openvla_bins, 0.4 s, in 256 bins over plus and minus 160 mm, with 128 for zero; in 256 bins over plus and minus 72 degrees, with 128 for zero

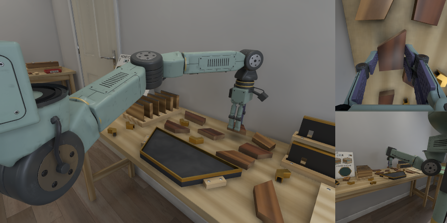R 280 45 726, -2 93 38, -67 27 -69, 49. Camera 377, 2 -93 -38

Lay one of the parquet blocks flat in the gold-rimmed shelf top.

86 121 106 129 82 109 94
